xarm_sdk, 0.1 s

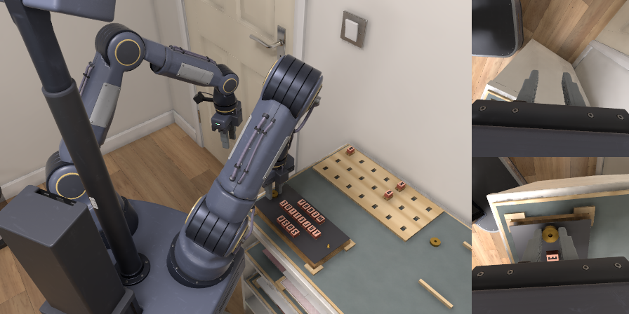R 361 -222 56, 0 0 -100, 87 -50 0, 25. L 470 -32 109, 0 -1 -100, 100 -3 0, 36. Base. Camera -423 -508 984, 65 33 -68, 41 -91 -5
right.set_servo_cartesian([360.9, -221.8, 56.4, 179.8, -0.2, 60.0])
right.set_gripper_position(190)
left.set_servo_cartesian([469.7, -32.1, 109.4, 180.0, 0.4, 88.2])
left.set_gripper_position(278)
base.move(0.0, 0.0, 0.0)

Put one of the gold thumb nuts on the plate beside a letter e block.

right.set_servo_cartesian([361.0, -221.8, 55.9, 179.8, -0.2, 60.0])
right.set_gripper_position(305)
left.set_servo_cartesian([469.8, -31.9, 109.3, 180.0, 0.4, 88.2])
